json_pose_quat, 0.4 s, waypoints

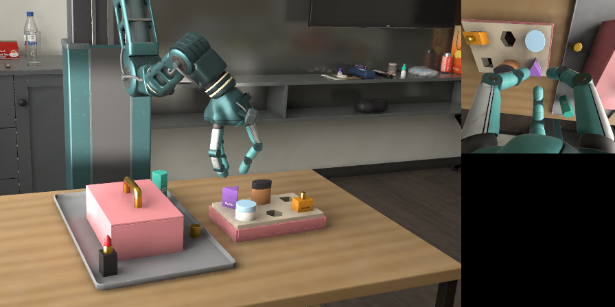R 529 116 123, 6 6 -100, -42 -91 -8, 33, tips 0 -25 152, 21 12 152, -21 12 152. Base. Camera 1623 -352 514, -88 38 -29, 38 92 5
{"arm": {"position": [0.529, 0.116, 0.123], "rotation": [0.034, -0.976, 0.213, -0.022], "gripper": 0.033, "thumb": [0.000, -0.025, 0.152], "index": [0.021, 0.012, 0.152], "middle": [-0.021, 0.012, 0.152]}, "base": [0.000, 0.000, 0.000]}

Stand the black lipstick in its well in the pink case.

{"arm": {"position": [0.582, 0.014, 0.122], "rotation": [0.040, -0.899, 0.435, -0.027], "gripper": 0.047, "thumb": [0.000, -0.032, 0.152], "index": [0.028, 0.015, 0.152], "middle": [-0.027, 0.016, 0.152]}}
